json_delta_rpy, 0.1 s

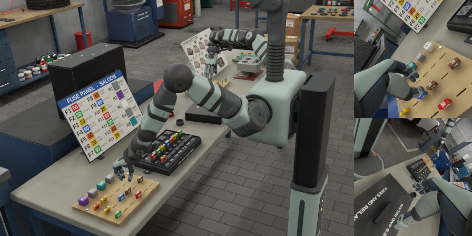R 519 -426 196, 0 0 -100, -14 99 0, 81, tips 13 -10 103, 18 89 104, 3 90 105, -11 90 102. L 481 405 77, 1 0 -100, -100 -2 -1, 20, tips 12 -23 104, 20 -56 105, 6 -55 106, -9 -34 55. Base. Camera -356 1321 920, 48 -75 -44, -86 -51 -6

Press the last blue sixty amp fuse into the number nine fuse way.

{"right": {"position": {"x": -0.1, "y": 0.4, "z": 0.2}}, "left": {"position": {"x": 0.9, "y": 7.6, "z": -14.5}}}
